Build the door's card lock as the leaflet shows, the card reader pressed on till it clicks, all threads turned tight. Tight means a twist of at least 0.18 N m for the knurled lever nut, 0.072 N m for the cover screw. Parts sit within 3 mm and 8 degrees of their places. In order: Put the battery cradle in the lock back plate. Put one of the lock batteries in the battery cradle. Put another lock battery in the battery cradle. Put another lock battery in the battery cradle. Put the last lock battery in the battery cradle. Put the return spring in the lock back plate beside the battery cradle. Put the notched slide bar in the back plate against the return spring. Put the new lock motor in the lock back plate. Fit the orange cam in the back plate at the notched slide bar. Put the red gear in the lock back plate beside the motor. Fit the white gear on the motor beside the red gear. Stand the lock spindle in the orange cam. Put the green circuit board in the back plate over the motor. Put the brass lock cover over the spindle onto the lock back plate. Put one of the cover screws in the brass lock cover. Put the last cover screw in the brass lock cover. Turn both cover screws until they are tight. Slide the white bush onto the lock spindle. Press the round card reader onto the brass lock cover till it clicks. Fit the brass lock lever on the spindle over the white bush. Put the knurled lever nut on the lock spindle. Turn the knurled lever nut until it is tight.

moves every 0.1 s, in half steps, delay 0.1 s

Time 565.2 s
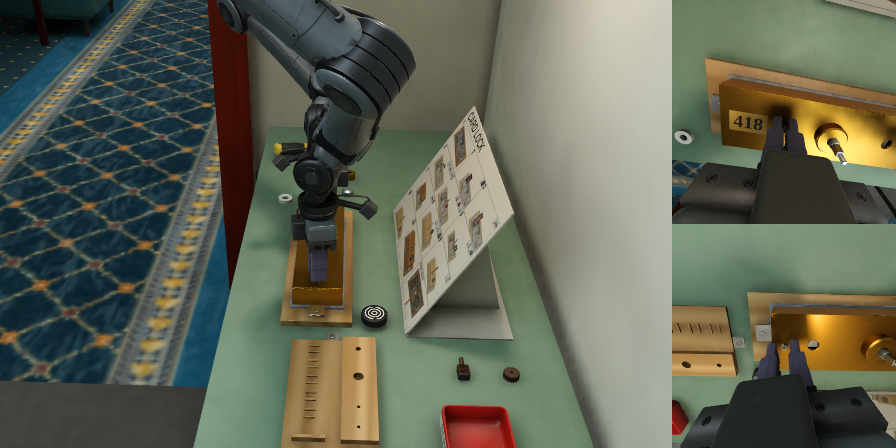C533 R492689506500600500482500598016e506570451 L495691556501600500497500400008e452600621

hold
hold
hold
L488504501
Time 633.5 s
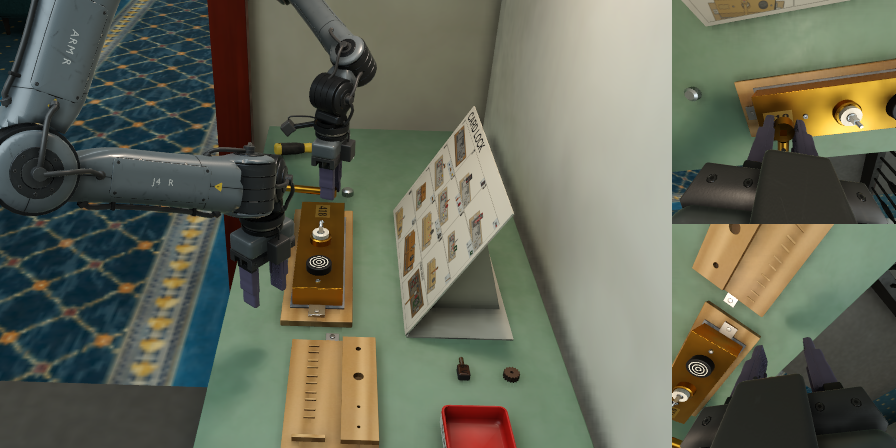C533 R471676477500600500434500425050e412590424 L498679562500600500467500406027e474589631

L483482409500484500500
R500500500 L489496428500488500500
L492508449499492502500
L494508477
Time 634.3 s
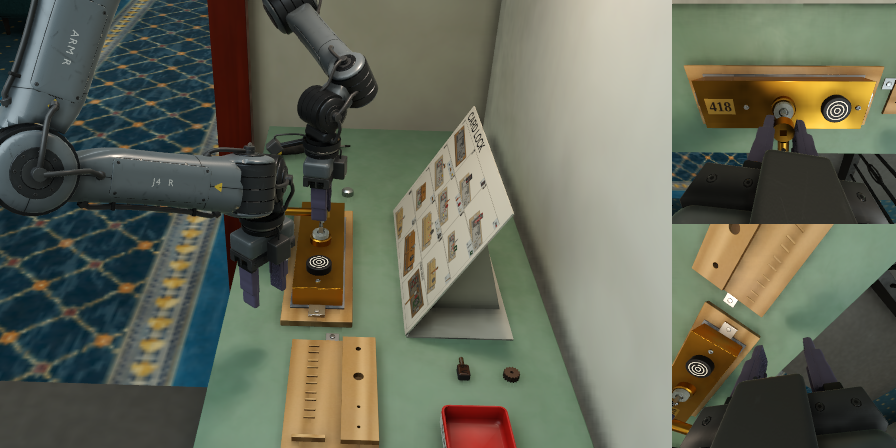C533 R471676476500600500434500425050e412590424 L493677539500600500479500402027e476596612

L502504501502498501500
L502508501
L500510500
L500510500
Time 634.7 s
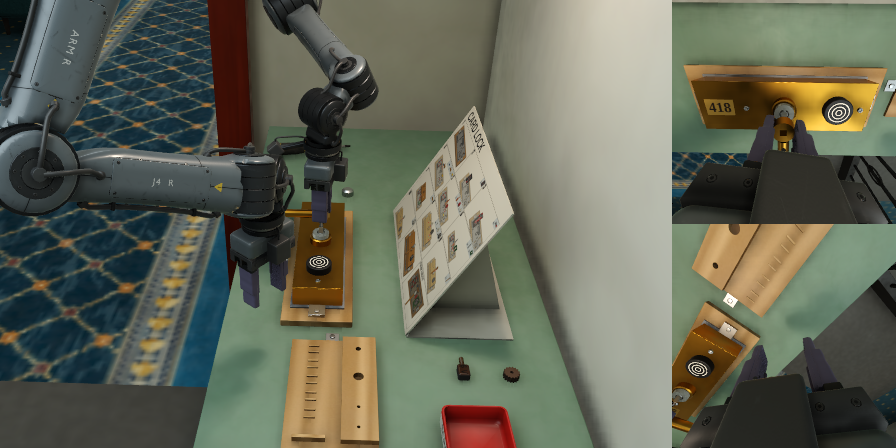C533 R471676476500600500434500425050e412590424 L494678540500600501480501402027e476597612

L500510500
L500510500
L500510500
L500510500
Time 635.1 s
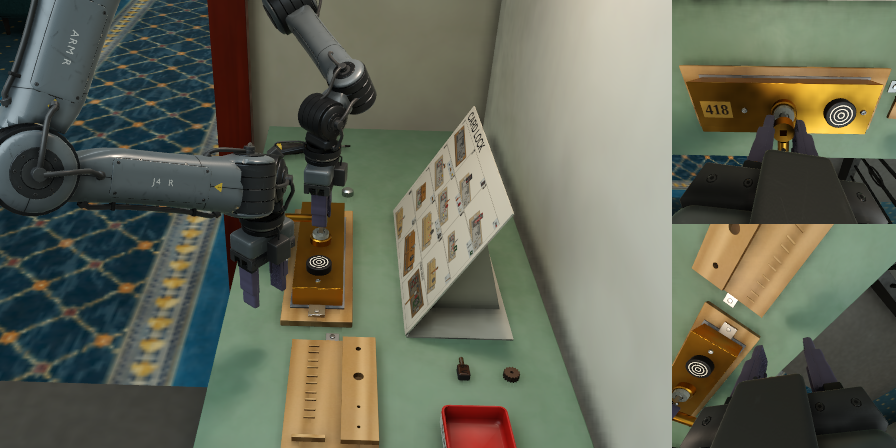C533 R471676476500600500434500425050e412590424 L494681540500600501480501402027e476597612

L500510500
L500510500
L500508500
L500508500
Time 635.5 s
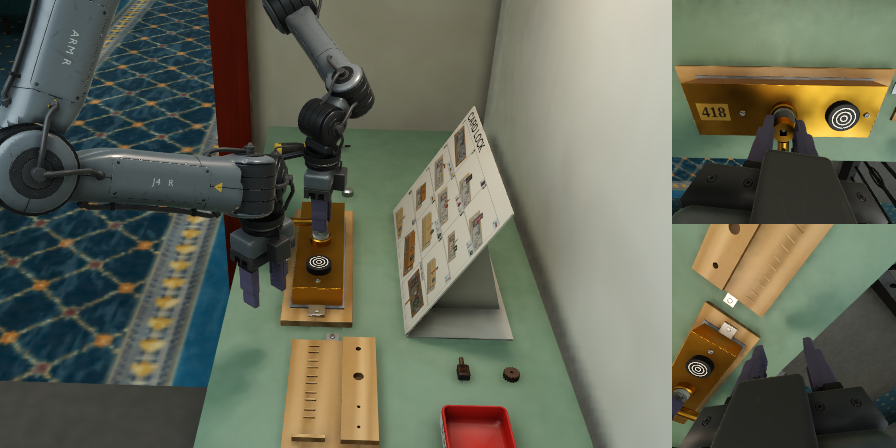C533 R471676476500600500434500425050e412590424 L494683540500600501480501402027e476597612

L500510500
L500510500
L500510500
L500508500
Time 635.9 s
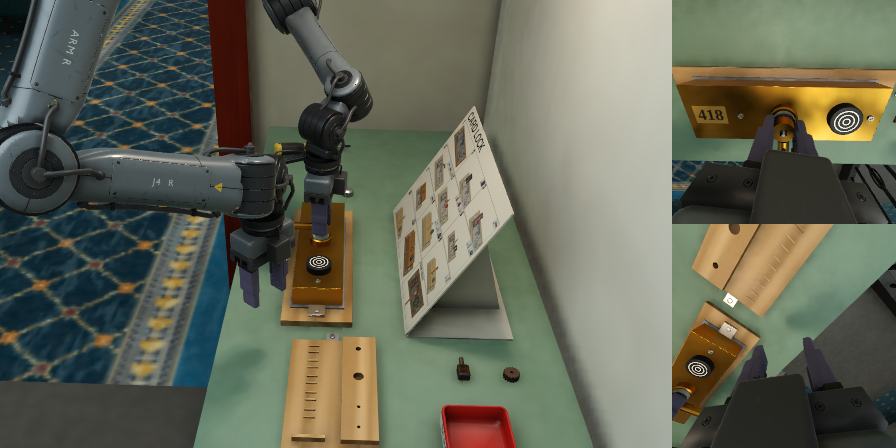C533 R471676476500600500434500425050e412590424 L494685540500600500480500402027e476597612

L500504500
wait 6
L500500500500500500510
L500500500500500500504
hold
hold
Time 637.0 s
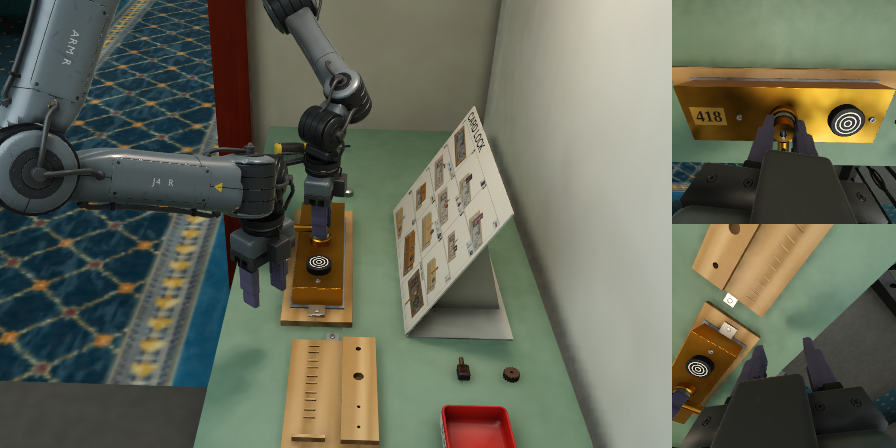C533 R471676476500600500434500425050e412590424 L494686540500600500480500402027e476597612

hold
hold
hold
L500480500
L500460504500498500512
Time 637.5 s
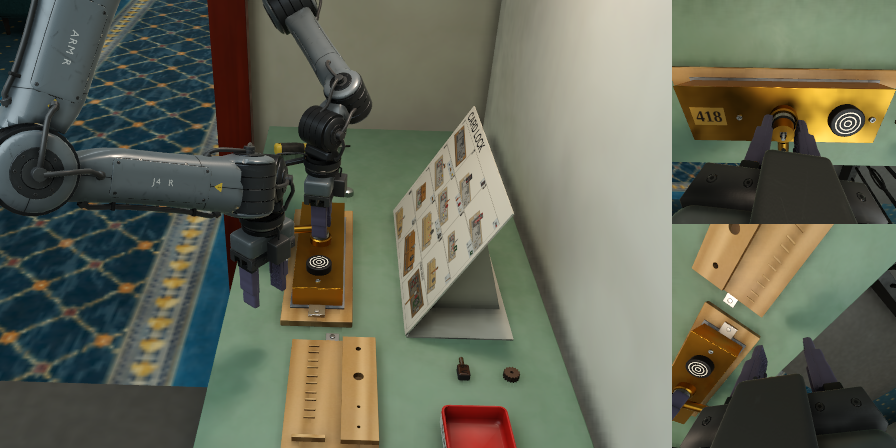C533 R471676476500600500434500425050e412590424 L494686540500600500480500402031e476597612

L505452525
L511456550500496500500
L517480573500494500500
L520506586502494501500
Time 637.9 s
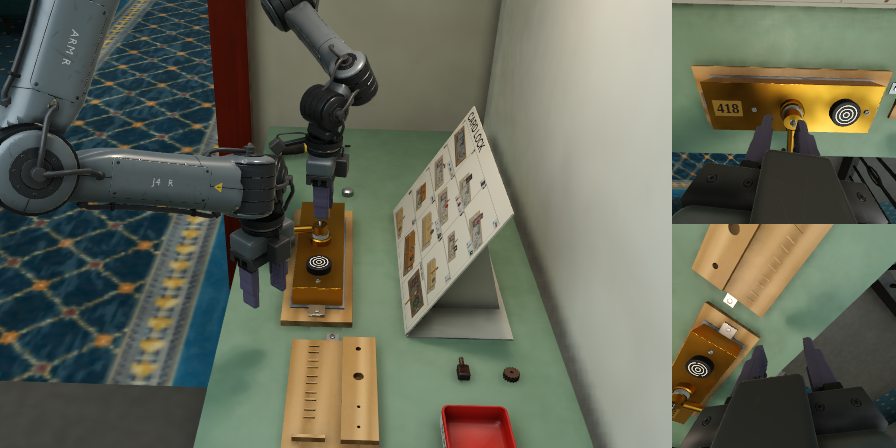C533 R471676476500600500434500425050e412590424 L495677545500600500482500402031e475596617

L520522593502494501500
L521528591500494500500e486466572
L521530591498494499500e487464565
L521530591500494500500e485468557
